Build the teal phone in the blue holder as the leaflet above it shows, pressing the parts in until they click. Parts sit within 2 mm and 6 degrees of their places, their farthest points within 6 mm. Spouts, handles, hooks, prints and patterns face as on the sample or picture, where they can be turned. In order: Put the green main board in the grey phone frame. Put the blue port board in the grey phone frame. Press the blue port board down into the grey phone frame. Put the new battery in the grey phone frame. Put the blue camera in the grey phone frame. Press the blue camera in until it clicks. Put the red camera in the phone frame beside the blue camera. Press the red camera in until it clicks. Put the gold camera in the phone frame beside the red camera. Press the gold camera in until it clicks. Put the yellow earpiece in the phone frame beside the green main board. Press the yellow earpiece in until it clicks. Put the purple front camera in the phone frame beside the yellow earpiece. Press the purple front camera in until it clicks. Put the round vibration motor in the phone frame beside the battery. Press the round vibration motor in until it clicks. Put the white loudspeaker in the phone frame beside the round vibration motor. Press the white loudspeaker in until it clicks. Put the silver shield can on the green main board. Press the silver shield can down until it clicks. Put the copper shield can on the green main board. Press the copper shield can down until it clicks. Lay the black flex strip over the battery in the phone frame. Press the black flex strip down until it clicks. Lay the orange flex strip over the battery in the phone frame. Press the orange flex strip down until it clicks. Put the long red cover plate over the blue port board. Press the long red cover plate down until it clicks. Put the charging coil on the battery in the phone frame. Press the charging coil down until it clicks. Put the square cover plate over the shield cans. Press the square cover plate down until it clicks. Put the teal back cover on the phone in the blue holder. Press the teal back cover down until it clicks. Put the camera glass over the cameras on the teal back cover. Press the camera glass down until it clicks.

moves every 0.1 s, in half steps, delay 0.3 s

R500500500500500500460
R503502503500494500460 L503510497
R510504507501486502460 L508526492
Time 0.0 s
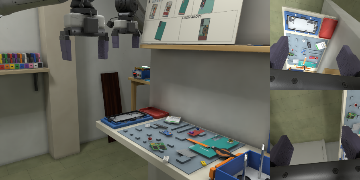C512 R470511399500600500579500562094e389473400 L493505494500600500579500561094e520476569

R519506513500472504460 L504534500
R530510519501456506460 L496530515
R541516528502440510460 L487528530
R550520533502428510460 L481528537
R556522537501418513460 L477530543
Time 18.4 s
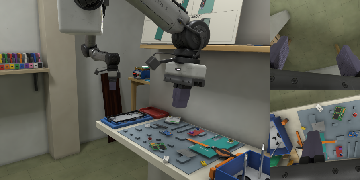C512 R533541388489599491440500580000e473450375 L468570588500600500489500599094e420511653

R471548524503516517500
R463562531506522520500
R457570535505524522500
R457570535504522524500
R458568533502522525500
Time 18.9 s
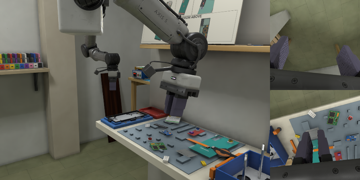C512 R527551393477597496450492586023e475457376 L468570588500600500488500599094e420511653

R461562530501520522500
R471546524500514518500
R482530516499510511500
R490514507499506506500
R496504503
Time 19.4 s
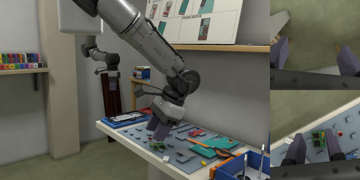C512 R517568402457590504470481594040e479472379 L468570588500600500488500599094e420511653

hold
hold
R501512498501500498500
R501524498
R500526500
R499522502
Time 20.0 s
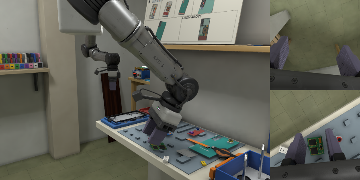C512 R516570403455589505473481594040e480474380 L468570588500600500488500599094e420511653

R500512500
hold
hold
R500500500501500498497
hold
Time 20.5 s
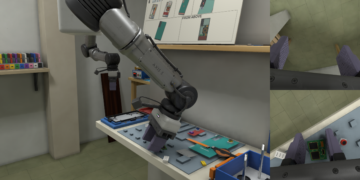C512 R515576402455589506473481594040e480478381 L468570588500600500489500599094e420511653

hold
hold
hold
R500500500500500500497
hold
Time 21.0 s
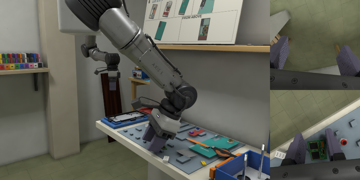C512 R515576402456590506473480594037e480477381 L468570588500600500488500599094e420511653

R500500500500500500497
hold
R500500500500500500497
R500500500500500500497
R500500500500500500497
hold
R500500500500500500497
hold
R499490502500498500500
R500472504500496500500
R500464520503484493500
R497474545509464485500
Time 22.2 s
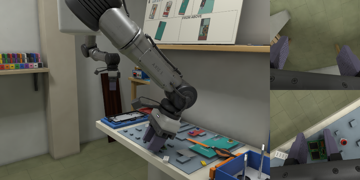C512 R515576403456590506473480594034e480477381 L468570588500600500488500599094e420511653

R494488565511448481500
R494496574512440479500
R496500575510438478500
R496502573507440481500
R496502575504440482500
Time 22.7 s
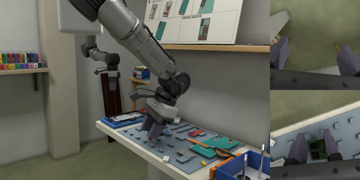C512 R515569413466594499443480580034e479473379 L468570588500600500488500599094e420511653

R494500574501438483500
R495500573499438484500
R495500573495438487500e521544521
R496500573493438488500
R496500573490438489500
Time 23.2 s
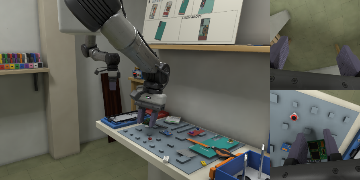C512 R513569434487599489406491532034e481481383 L468570588500600500488500599094e420511653

R494502574487438490500
R495500573486438491500
R497500567486442493500
R497502558485452495500
R497506545486464496500
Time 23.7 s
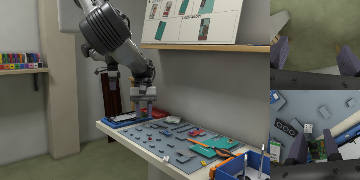C512 R512569454508597479404502473034e487497392 L468570588500600500488500599094e420511653

R497514530491476496500
R498514514496488498500
hold
hold
R501500498500500500500
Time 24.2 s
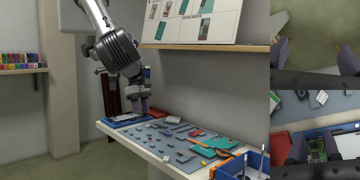C512 R511571467521594473420501441034e492507401 L468570588500600500488500599094e420511653

hold
R500504500
R500508500499500502500
R500508500
R500506500
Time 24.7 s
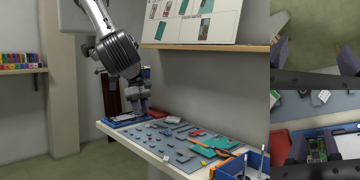C512 R511572467521594473420501440034e492507401 L468570588500600500488500599094e420511653

R498506499
hold
R500500500500500500504
hold
R500494500
